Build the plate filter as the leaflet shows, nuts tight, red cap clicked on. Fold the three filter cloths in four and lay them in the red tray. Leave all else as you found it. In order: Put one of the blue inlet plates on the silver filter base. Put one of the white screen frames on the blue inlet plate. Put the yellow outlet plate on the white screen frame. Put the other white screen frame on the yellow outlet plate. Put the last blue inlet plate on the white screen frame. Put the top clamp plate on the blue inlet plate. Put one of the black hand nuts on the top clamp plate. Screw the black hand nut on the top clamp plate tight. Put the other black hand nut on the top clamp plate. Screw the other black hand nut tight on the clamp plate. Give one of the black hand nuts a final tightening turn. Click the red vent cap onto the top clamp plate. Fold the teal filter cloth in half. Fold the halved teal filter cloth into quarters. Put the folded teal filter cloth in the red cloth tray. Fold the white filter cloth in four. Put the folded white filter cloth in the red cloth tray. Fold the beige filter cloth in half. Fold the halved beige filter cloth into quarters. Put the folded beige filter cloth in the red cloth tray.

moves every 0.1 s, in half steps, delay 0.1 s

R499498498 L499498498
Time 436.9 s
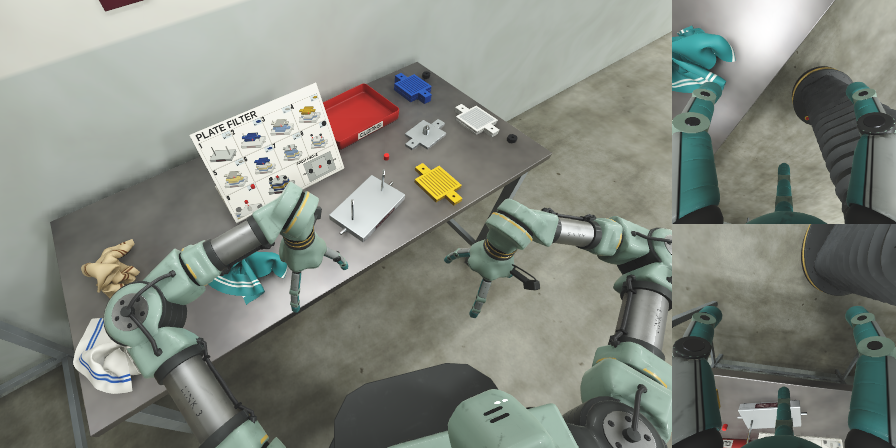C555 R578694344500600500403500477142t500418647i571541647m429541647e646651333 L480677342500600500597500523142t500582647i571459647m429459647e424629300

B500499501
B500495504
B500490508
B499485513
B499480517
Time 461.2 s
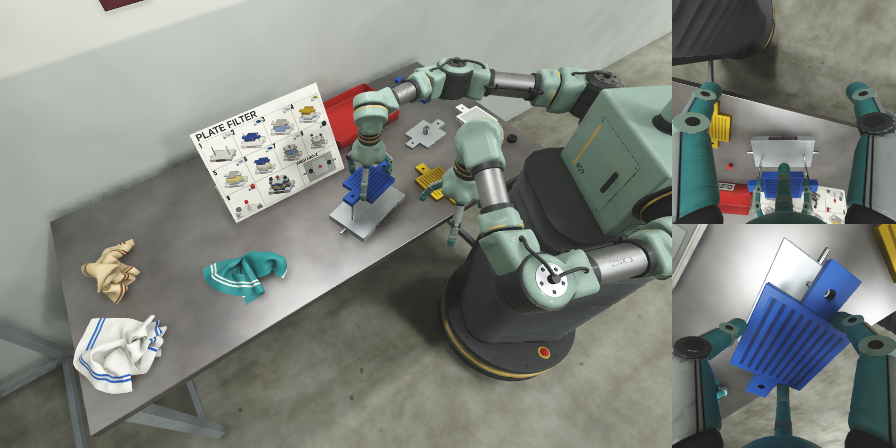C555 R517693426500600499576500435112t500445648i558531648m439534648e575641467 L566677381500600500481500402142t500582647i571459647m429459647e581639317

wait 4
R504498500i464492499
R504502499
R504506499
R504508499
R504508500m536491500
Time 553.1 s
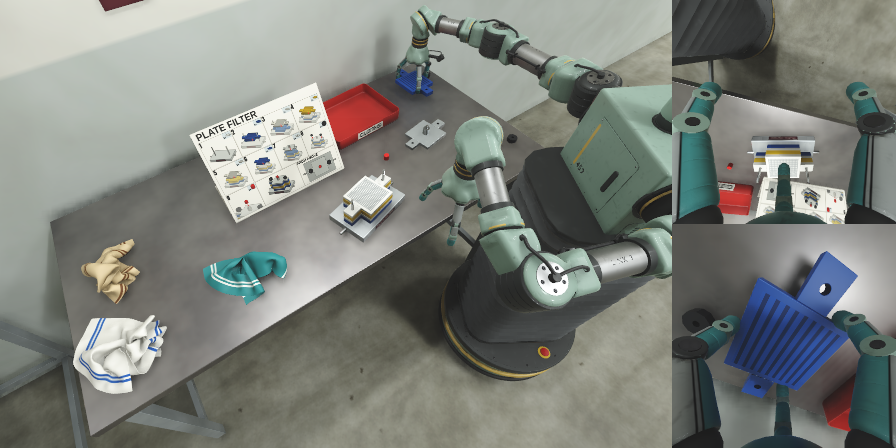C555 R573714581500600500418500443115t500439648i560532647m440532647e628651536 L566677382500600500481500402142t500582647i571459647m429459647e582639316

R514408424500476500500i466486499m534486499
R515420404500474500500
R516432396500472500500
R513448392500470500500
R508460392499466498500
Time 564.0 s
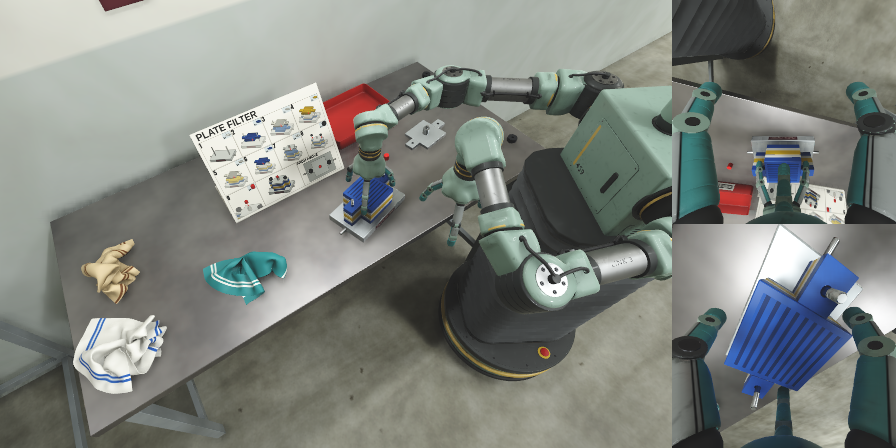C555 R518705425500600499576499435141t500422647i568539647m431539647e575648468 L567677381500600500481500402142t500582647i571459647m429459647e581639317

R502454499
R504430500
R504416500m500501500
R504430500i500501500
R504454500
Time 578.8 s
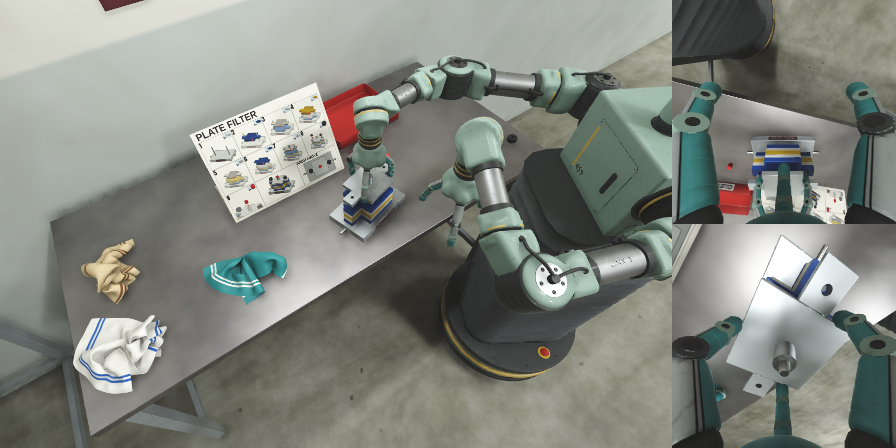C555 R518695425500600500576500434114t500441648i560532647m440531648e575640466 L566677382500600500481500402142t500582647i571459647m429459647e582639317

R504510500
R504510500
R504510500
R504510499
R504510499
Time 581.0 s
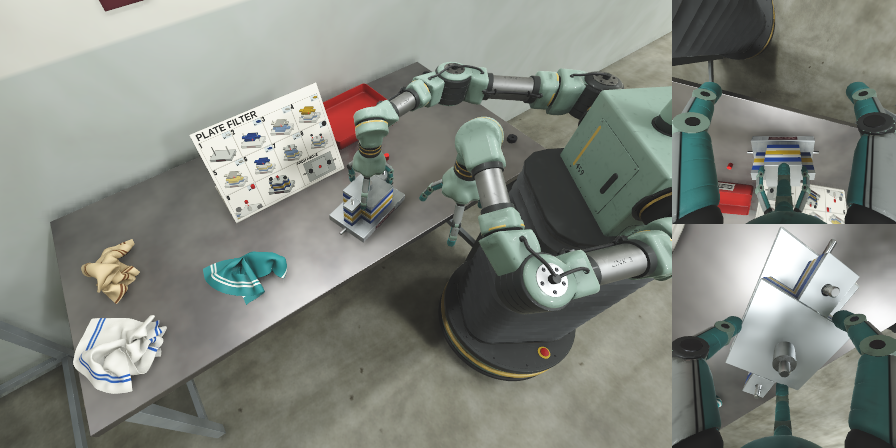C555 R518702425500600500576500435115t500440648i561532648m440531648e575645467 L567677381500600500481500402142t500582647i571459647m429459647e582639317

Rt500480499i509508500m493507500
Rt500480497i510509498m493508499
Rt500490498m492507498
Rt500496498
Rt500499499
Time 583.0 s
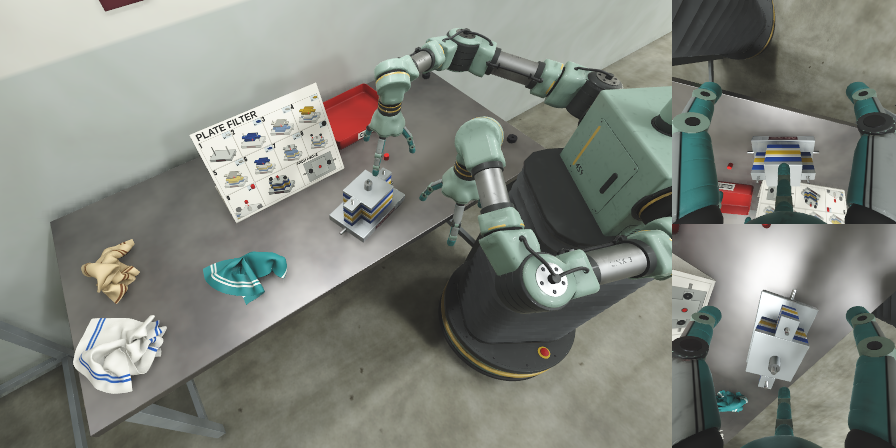C555 R533683447499600499558500419142t500418646i571541647m429541647e585634494 L567677382500600500481500402142t500582647i571459647m429459647e582640317

R570496606500530500500
R564498600500530500500
R561500599502532499500
R558502598501532497500
R558502598501532497500
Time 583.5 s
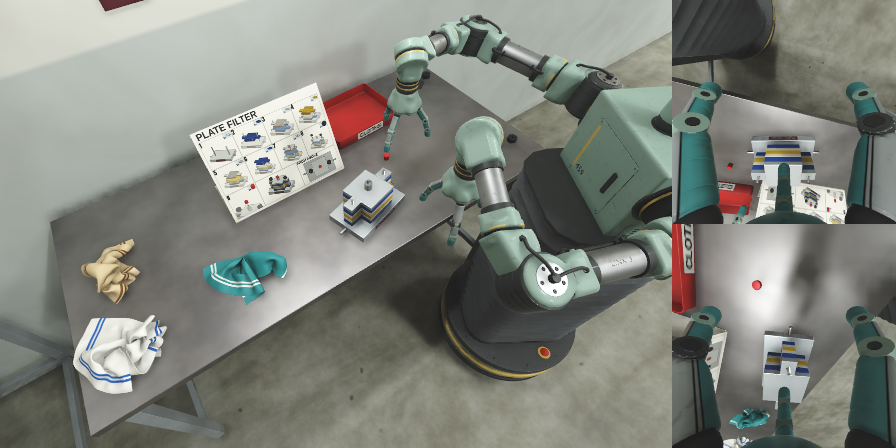C555 R545683465499600499542500409142t500418646i571541647m429541647e596636510 L567677382500600500481500402142t500582647i571459647m429459647e582640317

R557504598499532498500
R555506599500532500500
R554506602500532500500
R554508602500532500500
R554508602500532500500
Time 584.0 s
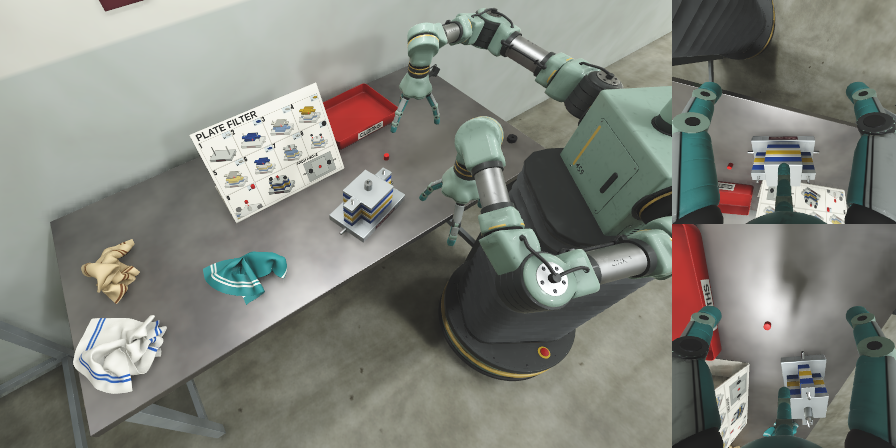C555 R556684487499600499519499402142t500418646i571541647m429541647e613639527 L567677382500600500481500402142t500582647i571459647m429459647e582640317

R552510602502532499500
R550510603502532499500
R550512603502532499500
R548512604500532500500
R548512604500532500500
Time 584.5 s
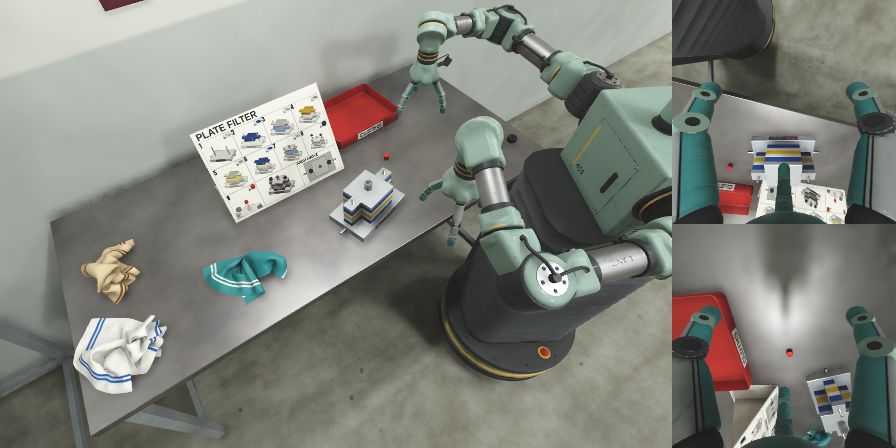C555 R564687506499600500500500400142t500418646i571541647m429541647e626641535 L567677382500600500481500402142t500582647i571459647m429459647e582640317

R545512603500532500500
R544512603500532500500
R542514604502532499500
R542514604502532499500
R539516603502532499500
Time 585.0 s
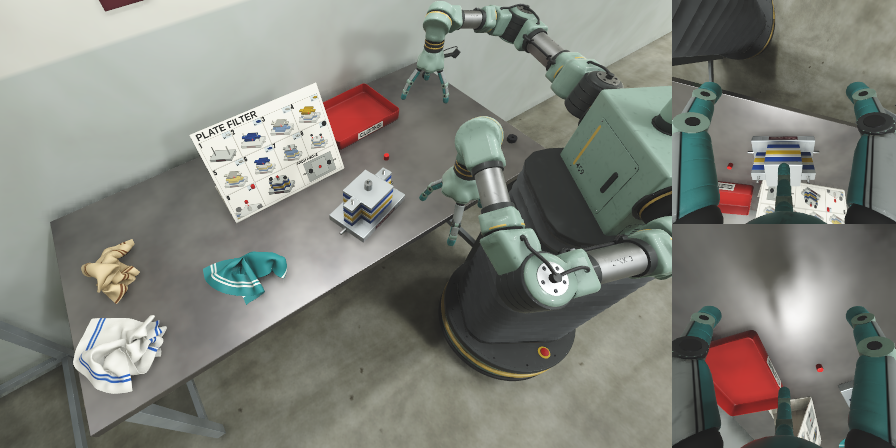C555 R573690528500600500476500403142t500418646i571541647m429541647e642645541 L567677382500600500481500402142t500582647i571459647m429459647e582640316

R539516603500530500500
R537516602500530500500
R537518602500530500500
R535520602502530499500
R533524603502530499500
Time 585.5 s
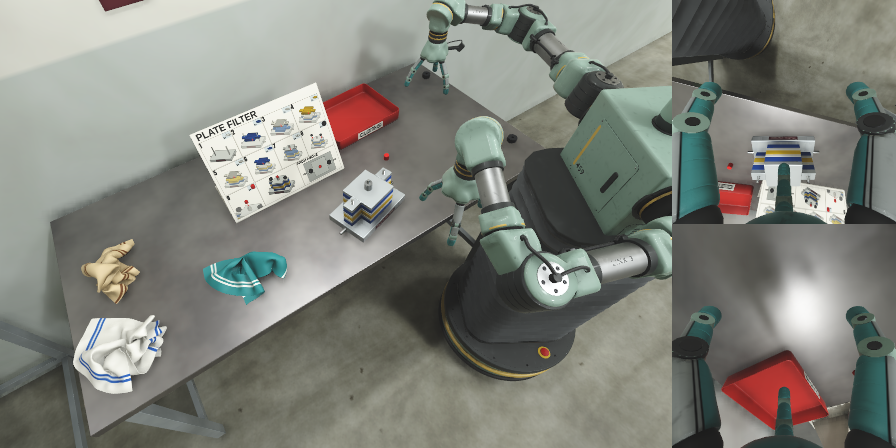C555 R580694549500600499457499410142t500418646i571541647m429541647e650647543 L567677382500600500481500402142t500582647i571459647m429459647e582640316

R531526604502528499500
R528530603501528502500
R529532605501528502500
R526534603503528501500
R526534603502528499500
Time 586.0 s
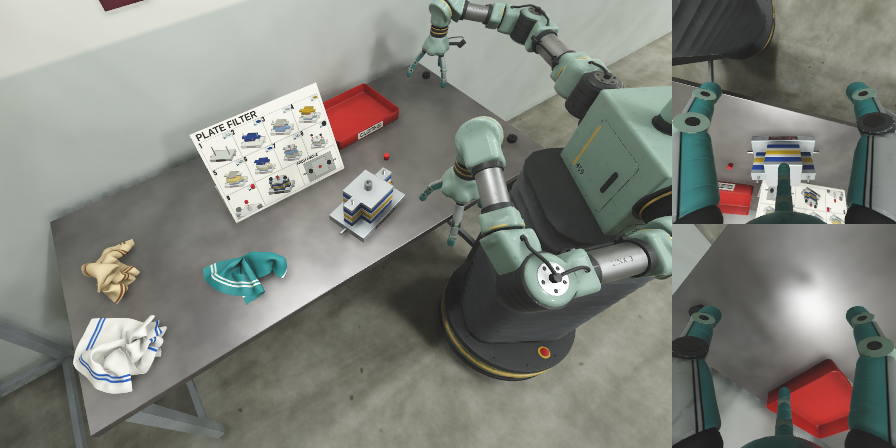C555 R585701569500600499440499420142t500418646i571541647m429541647e651648543 L567677382500600500481500402142t500582647i571459647m429459647e582640316

R523532594502526499500
R519528583502524499500
R514522565503520501500
R512514549503514501500
R509508529
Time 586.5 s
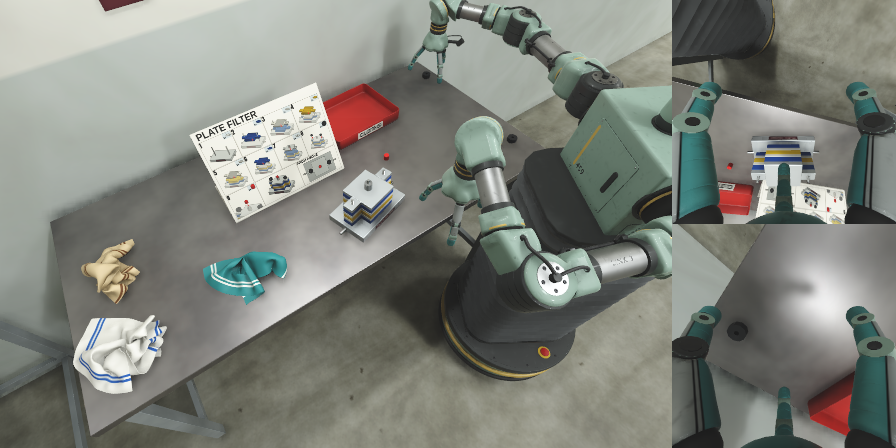C555 R588707586500600500428500430142t500418646i571541647m429541647e644649542 L566677382500600500481500402142t500582647i571459647m429459647e582640316

hold
R503498503
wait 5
R500496496
hold
hold
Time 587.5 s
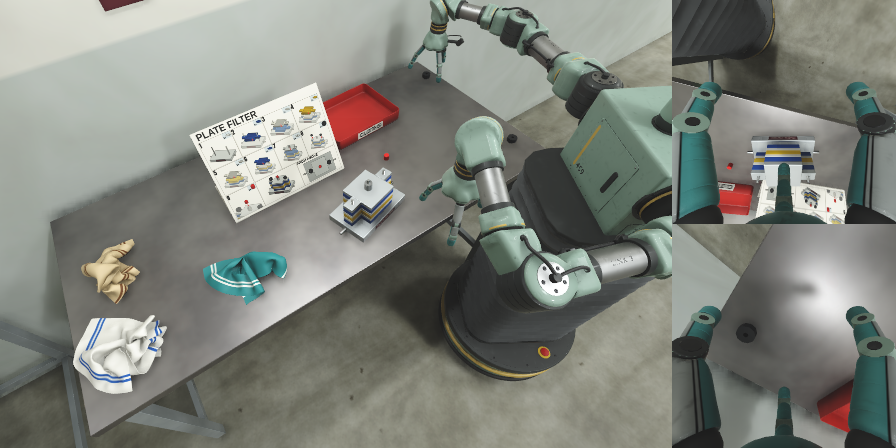C555 R589708588500600500428500431142t500418646i571541647m429541647e643649541 L567677382500600500481500402142t500582647i571459647m429459647e582640316

R505496496500502500500
R510496498 B500500502
R517496500 B501499504
R525496503500502500500 B501499507
R534496506500504500500 B501498509
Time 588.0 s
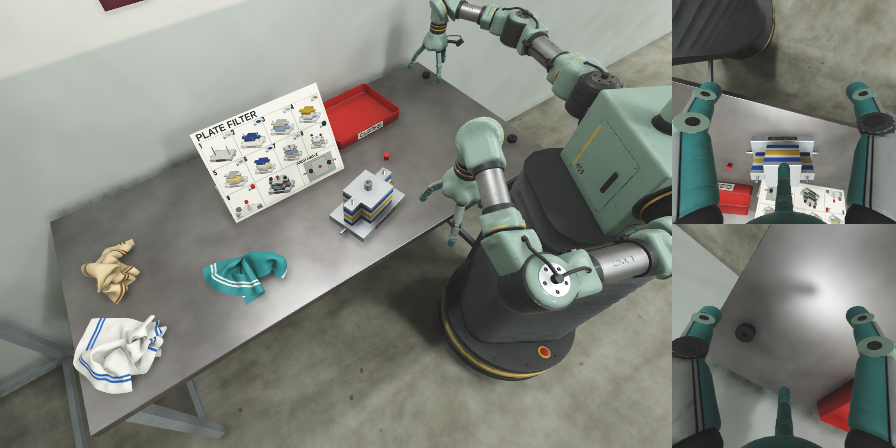C555 R588707587500600500428500431142t500418646i571541647m429541647e643649542 L567677381500600500482500402142t500582647i571459647m429459647e582640316

R542496510500506500500 B502498512
R554496512500508500500 B502498514
R559496514500508500500 B502498516
R568496515500510500500 B502497517
R575496518500510500500 B503496519
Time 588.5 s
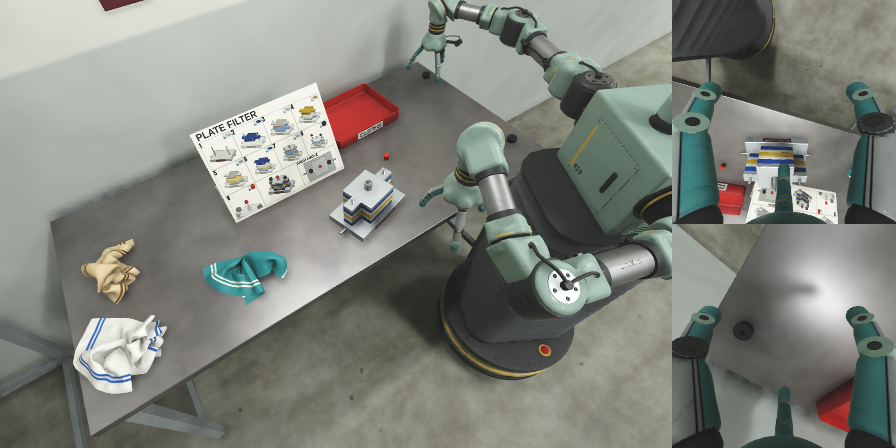C555 R587707587500600500428500431142t500418646i571541647m429541647e644649543 L567677376500600500487500401142t500582647i571459647m429459647e585640312

R581498523500510500500 B504496521
R586498523500510500500 B504496523
R590496523500512500500 B504497524
R596496521500512500500 B503496525
R601494524500514500500e573504506 Le499498503 B503496525
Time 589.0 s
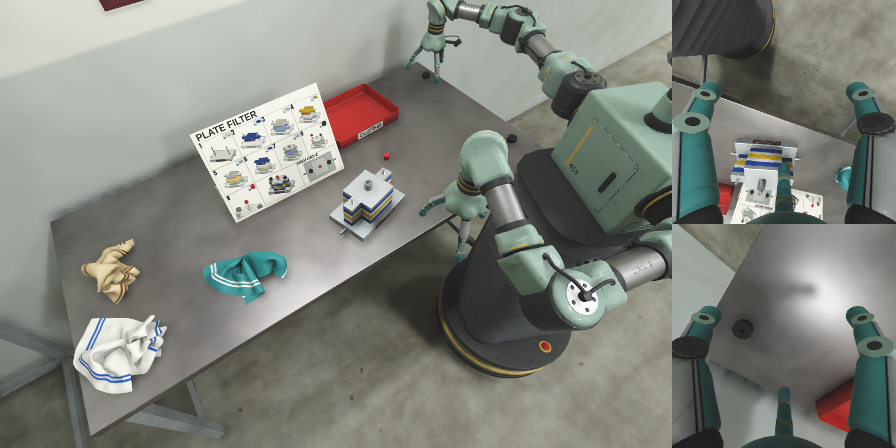C555 R587708587500600500428500431142t500418646i571541647m429541647e644648544 L567678370501600500495500400142t500582647i571459647m429459647e591640307

R602496526500514500500 B504496525
R601498528500514500500 B504496526
R599498524500514500500 B504496526
R599498524500512500500 B504496526
R600496526500512500500e571502501 B504496525
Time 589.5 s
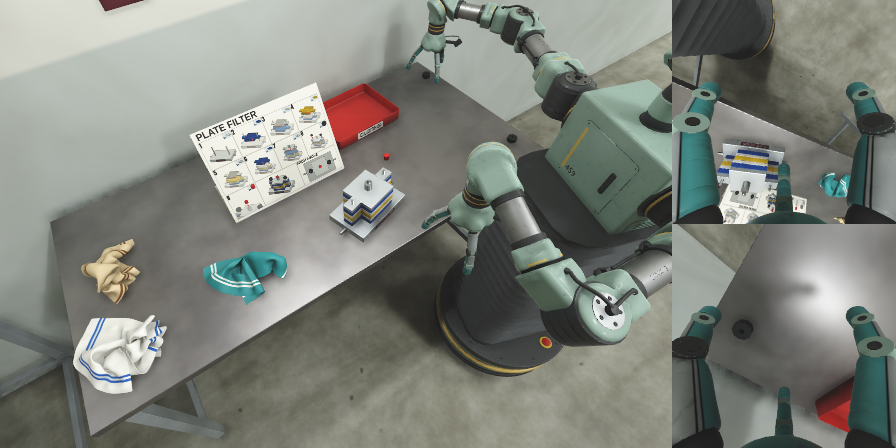C555 R587708587500600500428500431142t500418646i571541647m429541647e645648545 L568677362501600500503500400142t500582647i571459647m429459647e597639302

R597496523500512500500e565504501 B503496524
R593496525500512500500e560504501 B503496523
R590496523498512501500e556502496 B503496522
R583496522500512500500e552502497 B503496521
R576498520500510500500 B503497519
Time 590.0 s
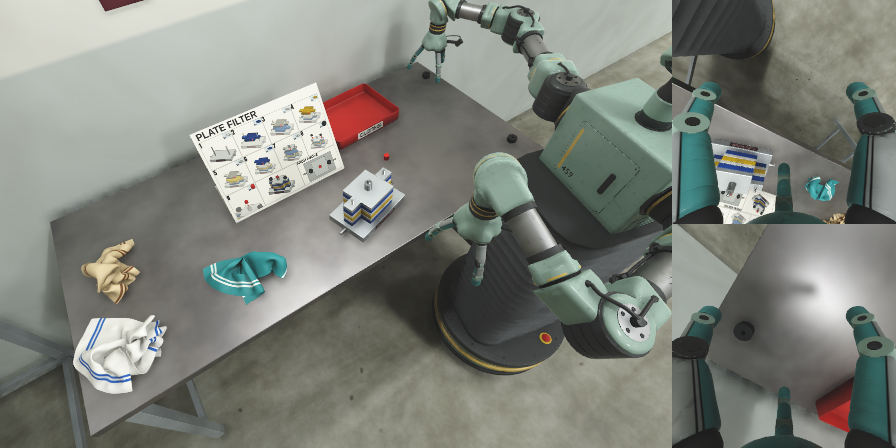C555 R588707587499600500428500431142t500418646i571541647m429541647e644649544 L569677355501600500511500401142t500582647i571459647m429459647e604639297

R568498517500510500500 B503497517
R563496514500508500500 B503498515
R554496514500508500500 B502498513
R547496512500506500500 B501498511
R538496509 B501498509
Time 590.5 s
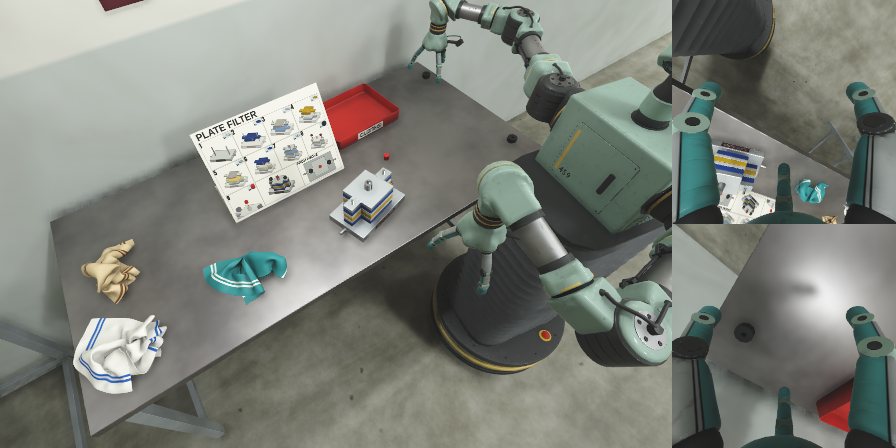C555 R588707587500600500427500431142t500418646i571541647m429541647e644649543 L570678351501600500516500401142t500582647i571459647m429459647e607639295

R531498508500504500500 B501499506
B501500503
R511496502
R506496500
hold
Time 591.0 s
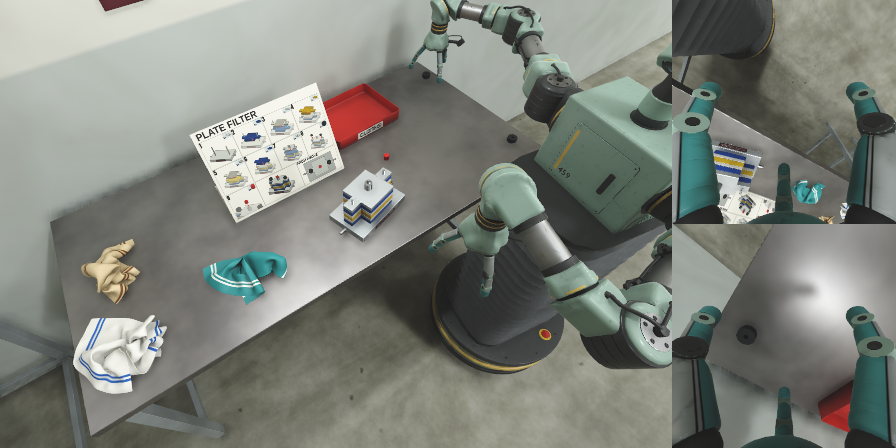C555 R590707587500600500427500432142t500418646i571541647m429541647e645648543 L571677350501600500518500402142t500582647i571459647m429459647e609639294

hold
hold
hold
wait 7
Re496478500 Le497500503
Re495460498
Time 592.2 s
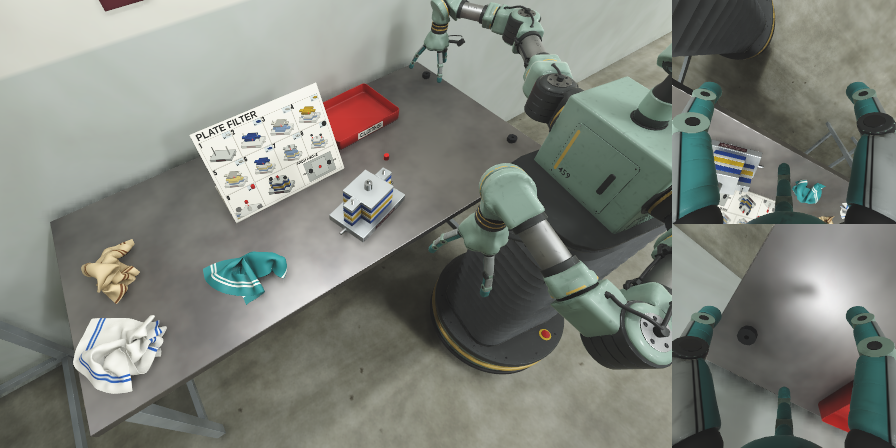C555 R590707588500600500427500432142t500418646i571541647m429541647e645648543 L571677350501600500518500402142t500582647i571459647m429459647e608639294

Re492442497
Re486442497
R504496499e483440496
Re479442495
Re476440492
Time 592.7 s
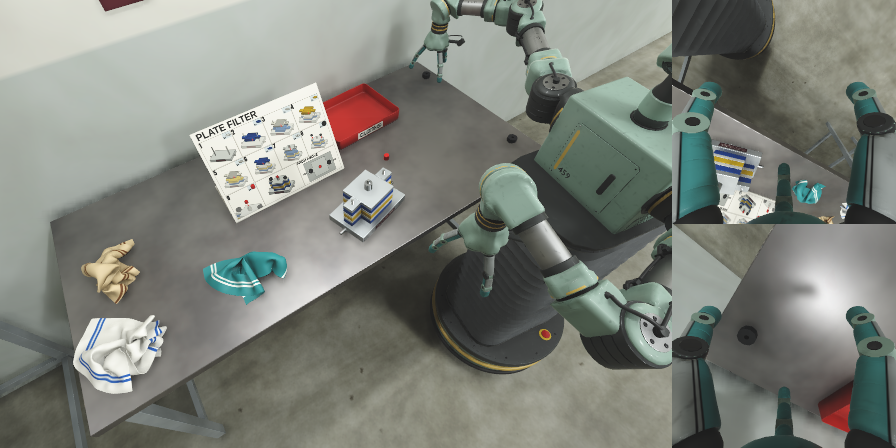C555 R590707587500600500427500432142t500418646i571541647m429541647e643637542 L571677350501600500518500402142t500582647i571459647m429459647e608639294

Re471444492
Re466444489
Re463446488
Re459448488
Re456452487
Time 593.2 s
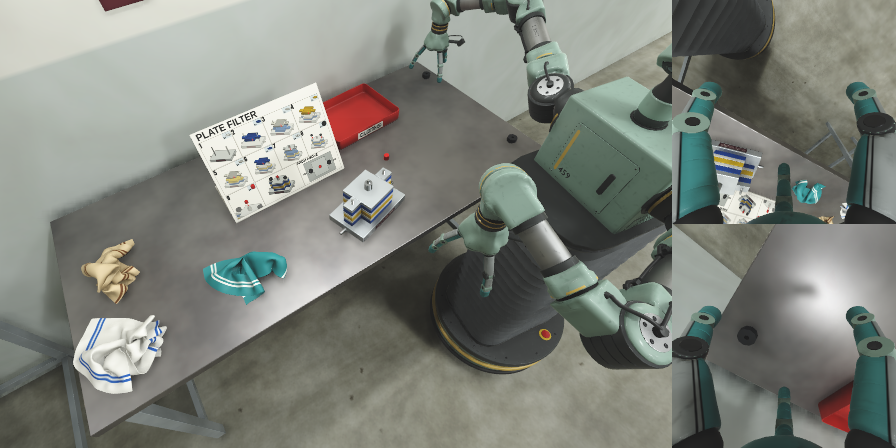C555 R590707587500600500427500432142t500418646i571541647m429541647e639628541 L571678350501600500518500402142t500582647i571459647m429459647e608640294

Re454456485
Re449460485
Re447464484
Re446468482
Re444472483
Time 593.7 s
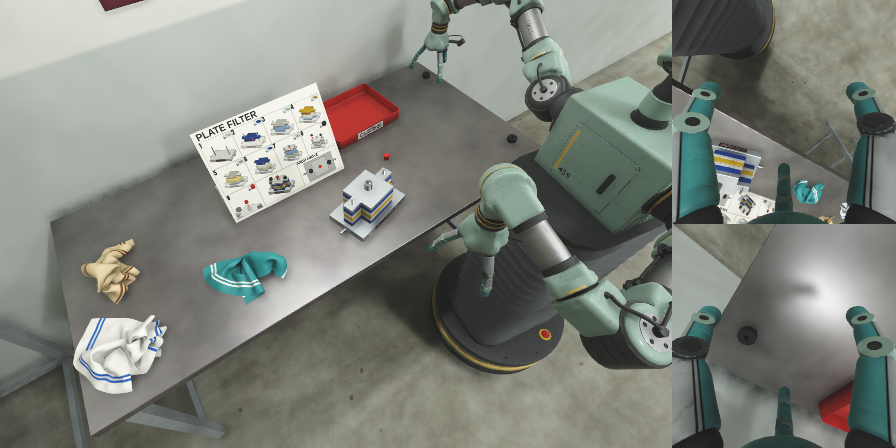C555 R590707588500600500427500432142t500418646i571541647m429541647e628617537 L571677350501600500518500402142t500582647i571459647m429459647e608640294

Re444476483
Re442480482
Re442484482
Re439488480
Re442492482
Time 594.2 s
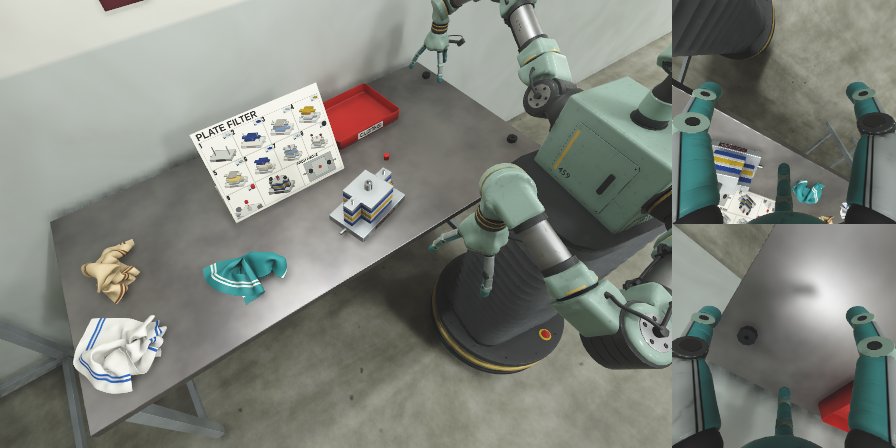C555 R590708587500600500427500432142t500418646i571541647m429541647e620613534 L571677350501600500518500402142t500582647i571459647m429459647e608640294

Re442496482
R504496500e442500482
Re440504482
Re439508480
R503498501t500508501i494497500m506496500e448514486
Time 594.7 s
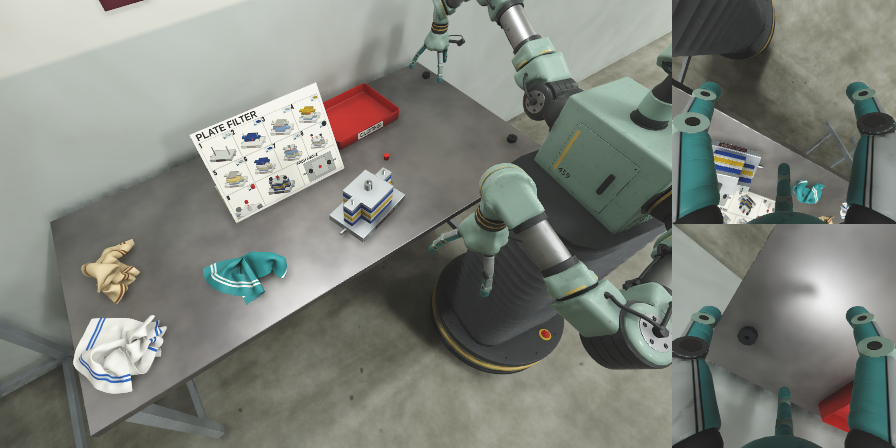C555 R590707588500600500427500432142t500418646i571541647m429541647e607612530 L571677350501600500518500402142t500582647i571459647m429459647e608639294

R502500510t500514501i490494500m510494500e462524495
R500502523i490494499e481534507
R500508539t500509499i491495499m508495499
R501516549t500505499i491494499m509495499
R499524554t500504499i489494500m509495499
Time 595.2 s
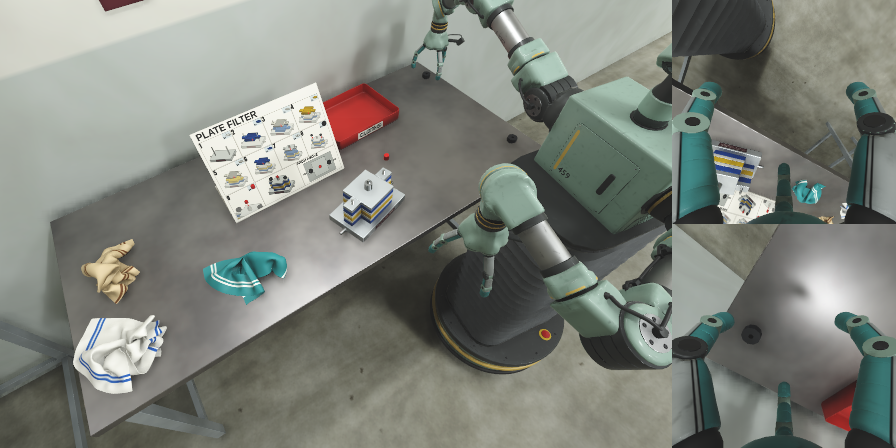C555 R590708591500600500427500432119t500433647i558534646m441534647e603618531 L571677350501600500518500402142t500582647i571459647m429459647e608639294

R500530556t500505500i489493500m510494500
R500534551t500507500i488493500m511494500
R502536544t500508500i489494500m511493500
R502534533t500508500i489494500m510494500
R505528526502500499500t500508500i489494500m510494500
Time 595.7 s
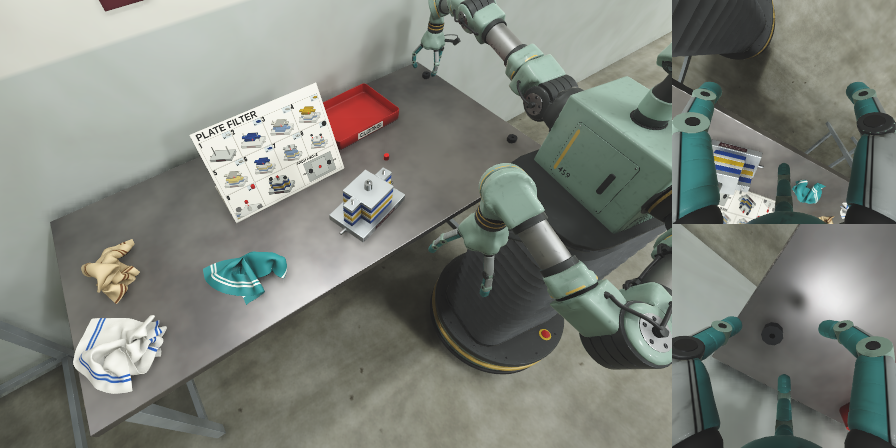C555 R589714601500600500427500432091t500441646i543525646m455526646e604633536 L571677350501600500518500402142t500582647i571459647m429459647e608639294

R509524522502502499500t500508500i490494500m510494500
R502524516502500499500t500509500i496498500m509495500e518600508 Le496500501
R497528508t500512500i497498500m504498500e527598509
R491532499501496502500t500512500m503498500e531580508
R495532493t500501500i498499500m502499500
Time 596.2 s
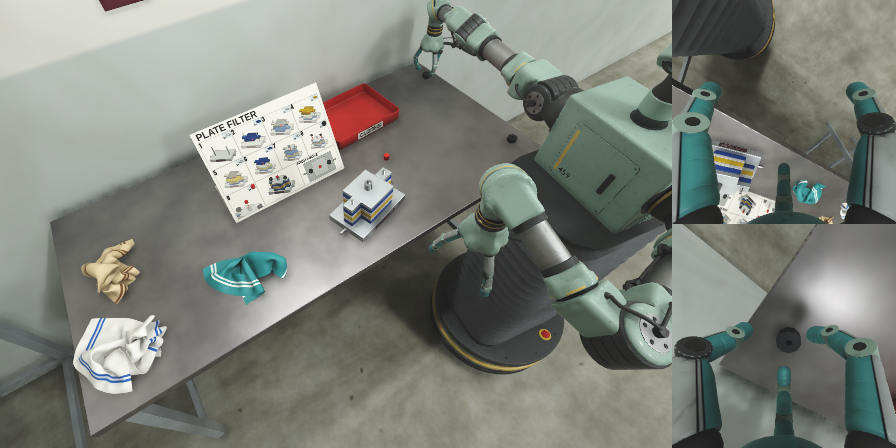C555 R590720606500600501426501433064t500455646i532519646m468519647e607651538 L571677350501600500518500402142t500582647i571459647m429459647e608640294

R503530490t500505499i489494497m511493497
R504522494t500504500i499500500m501500500
R504512494t500510499i492495498m508495498
Rt500502501i505502502m495503502
Ri504502501m496502501
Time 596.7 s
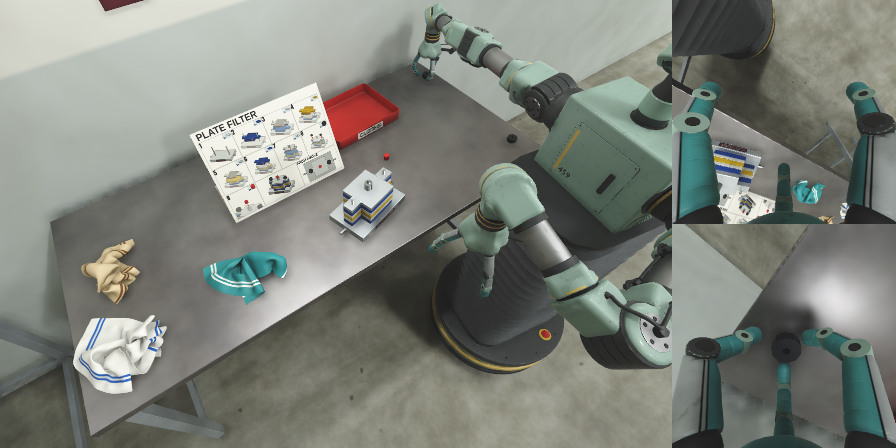C555 R589726606500600500427500432046t500466646i526515645m474515645e610658539 L571677350501600500518500402142t500582647i571459647m429459647e609639294

R505496496500500500500
R505496496
hold
R503496497
hold
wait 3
